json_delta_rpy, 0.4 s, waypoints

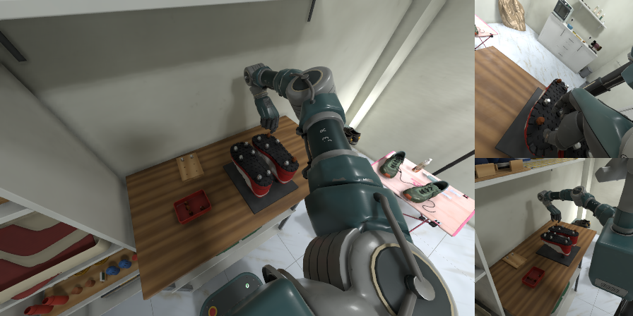R 541 -444 230, -1 0 -100, -100 -2 1, 21, tips 15 22 124, 16 72 125, 6 44 74, -10 41 66, -22 39 60. Base. Head -30 49. Camera 122 -44 678, 57 -33 -76, -50 -87 0

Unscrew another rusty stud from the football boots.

{"arm": {"position": {"x": -0.7, "y": -7.8, "z": -9.3}, "rotation": {"roll": -0.1, "pitch": 0.2, "yaw": 27.7}, "thumb": {"thumb_x": 0.2, "thumb_y": 0.0, "thumb_z": 0.0}, "index": {"index_x": -0.1, "index_y": -0.3, "index_z": 0.0}, "middle": {"middle_x": -0.1, "middle_y": 0.2, "middle_z": -0.3}, "ring": {"ring_x": 0.0, "ring_y": -0.1, "ring_z": -0.8}, "little": {"little_x": 0.2, "little_y": -0.1, "little_z": 0.0}}}
